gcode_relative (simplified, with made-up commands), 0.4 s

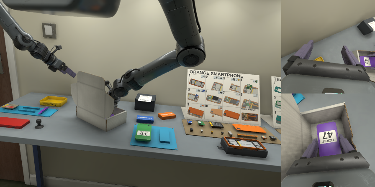R 326 118 46, 11 64 -76, 98 -18 0, 68. L 403 416 190, 74 -20 -64, -26 -97 0, 94. Base. Camera -421 -462 458, 86 41 -31, 45 -89 7

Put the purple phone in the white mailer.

T1 G91 G1 X0.4 Y0.4 Z-21.2 A0.0 B0.0 C0.0 S54.9
